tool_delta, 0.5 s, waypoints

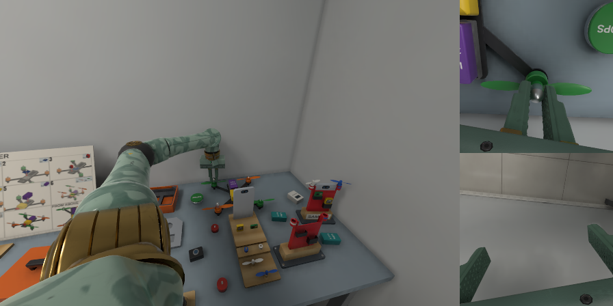R 440 366 -275, 0 100 0, -50 0 86, 110. L -78 440 609, 0 100 0, -100 0 -1, 15. Base. Head 60 26. Camera 502, 0 44 90, 100 0 0

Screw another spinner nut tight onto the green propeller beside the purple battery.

R500500500 L500500500500500623485 B500500500
